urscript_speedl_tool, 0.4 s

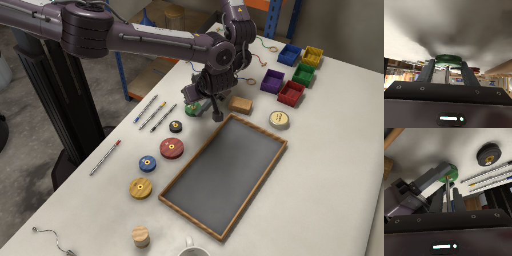R 4 705 711, -26 82 52, -89 0 -45, 20. L 2 752 717, -66 60 -44, 56 0 -83, 54. Camera 1571, 0 77 64, 100 0 0

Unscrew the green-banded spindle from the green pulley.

speedl(in_tool([0.000, 0.002, 0.003, 0.07, -0.01, 0.11]), a=5) # right
rq_move(209) # right
speedl(in_tool([0.000, 0.000, 0.000, 0.00, 0.00, 0.00]), a=5) # left
rq_move(152) # left
